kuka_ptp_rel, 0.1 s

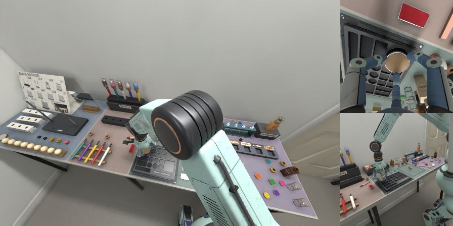R joints -52 42 96 -9 39 69, 310 424 42, 0 0 -100, 98 -18 0, 53, tips 0 -33 146, 31 17 146, -31 17 146. Torso joints 284. Base. Camera 49 225 713, 65 12 -75, 18 -98 0

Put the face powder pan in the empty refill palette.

PTP_REL {A1 0.03, A2 -0.01, A3 0.00, A4 0.03, A5 0.00, A6 -0.05}
GRIP(38.3)
